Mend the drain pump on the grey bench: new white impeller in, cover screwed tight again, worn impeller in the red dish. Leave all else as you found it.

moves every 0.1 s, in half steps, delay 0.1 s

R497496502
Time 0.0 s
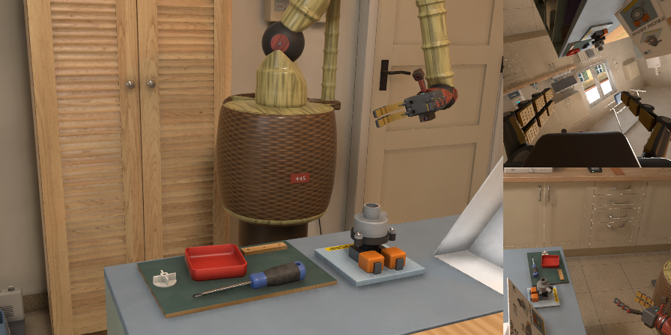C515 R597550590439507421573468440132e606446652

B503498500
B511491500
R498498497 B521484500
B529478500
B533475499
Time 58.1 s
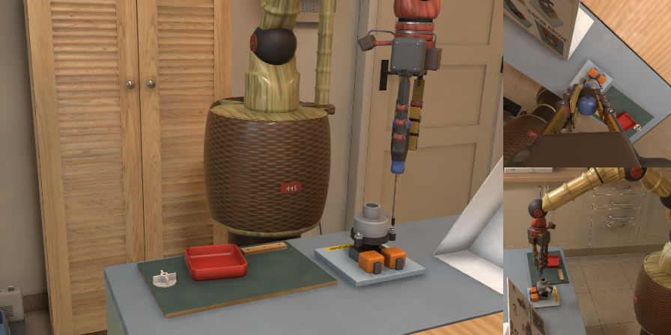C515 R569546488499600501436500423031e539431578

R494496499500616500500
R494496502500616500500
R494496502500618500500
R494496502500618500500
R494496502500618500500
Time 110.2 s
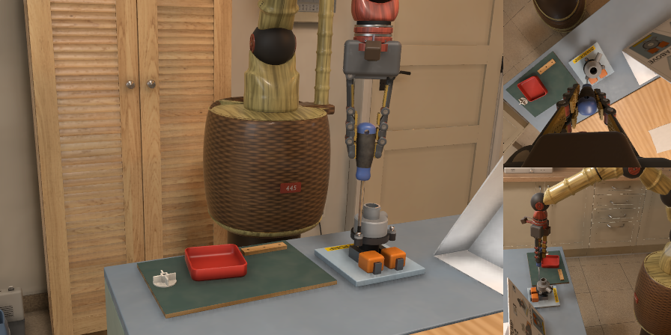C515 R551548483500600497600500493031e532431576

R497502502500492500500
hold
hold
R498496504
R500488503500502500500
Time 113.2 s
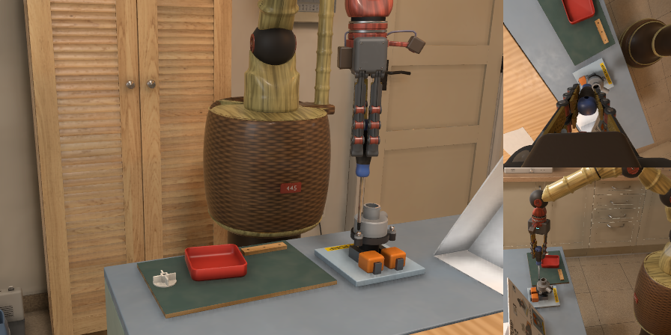C515 R550546482503600500514500599031e530431576

R500506503
R498506501500488500500
R498504501500472500500
R498504501500458500500
R498502501500442500500
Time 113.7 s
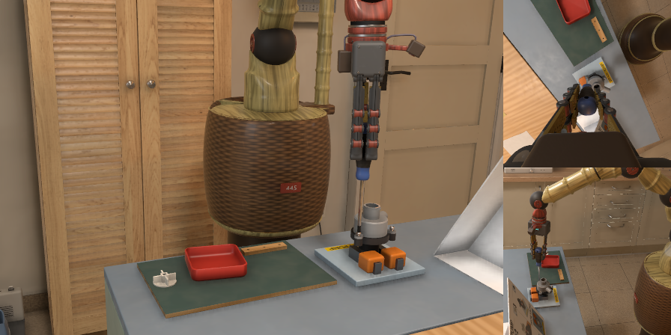C515 R550548482503600500500500600031e530432575

R497502500500416500500
R499502498500394500500
R500502500500386500500
R500502500497384500500
R500502500499382498500
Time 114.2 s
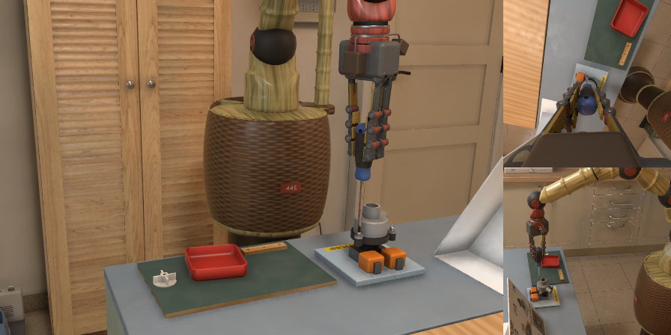C515 R551548481502600502419500559031e531433573

R500502500500382500500
R501502502498382501500
R502502503497382500500
R501502504499382498500
R501502504500382500500
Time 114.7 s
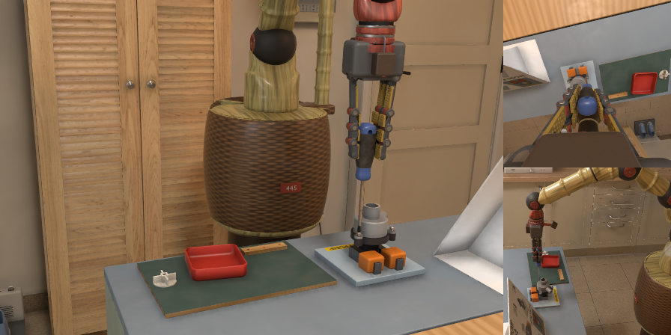C515 R552548481499600503411500455031e532434573

R501502504500382500500
R499502506500382500500
R499502506499382498500
R498502507499382498500
R498502507498382501500
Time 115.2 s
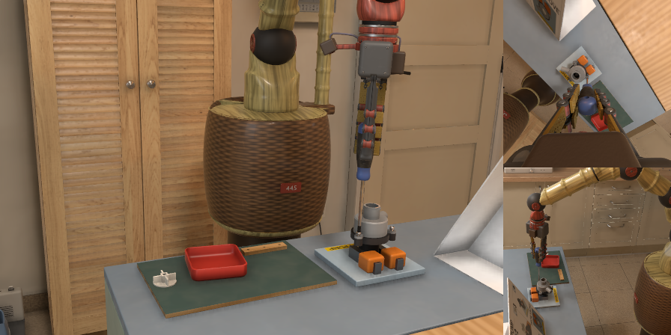C515 R552547482498600501489500401031e533433574

R498502507498382501500
R497502505500382500500
R495502504500382500500
R495502504499382498500
R494502505499388498500
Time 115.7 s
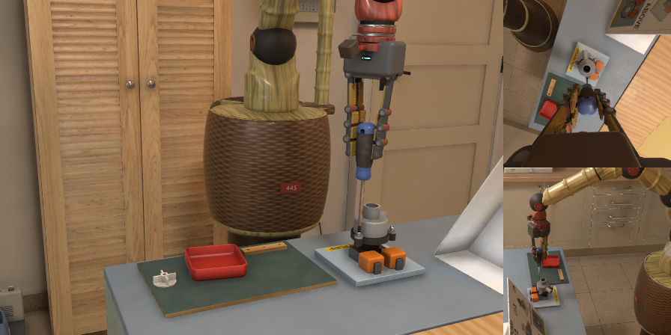C515 R552547483499600498589500454031e532432576

R495502504497416500500
R497502502498448501500
R497502502500476500500
R497502502500492500500
Re503498490
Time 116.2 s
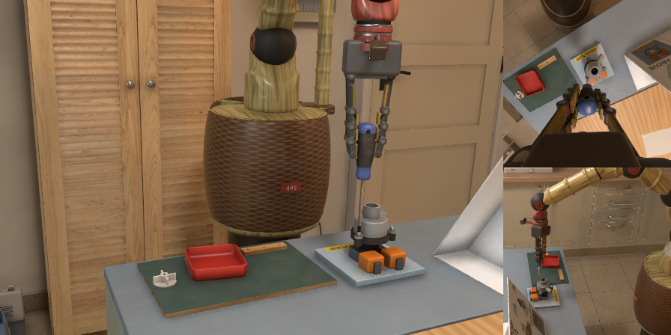C515 R551547483500600498600500496031e532431576

hold
hold
R498496504
R498488504500504500500
R500484503500522500500
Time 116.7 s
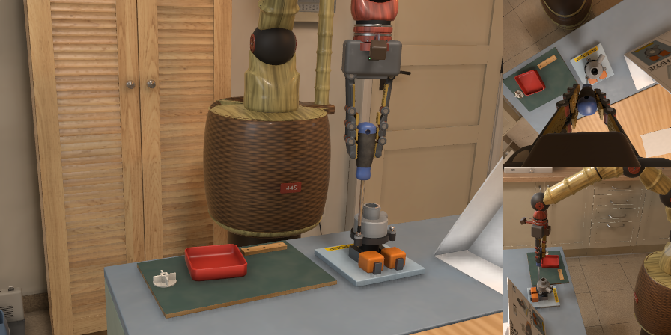C515 R552547483500600497600500495031e531430577

R498484501500548500500
R500490500500580500500
R502496499500604500500
R502498499500614500500
R502496499501616502500
